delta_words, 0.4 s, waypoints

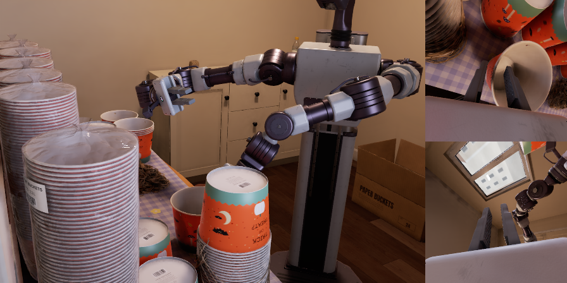R -50 298 1114, 63 -19 -75, 32 95 2, 20. L 19 598 990, -54 82 -15, -61 -26 75, 34. Camera 1444, 1 36 93, 100 -3 0

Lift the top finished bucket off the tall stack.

R right 0 L right 13 up 85 near 2 tipnear 1
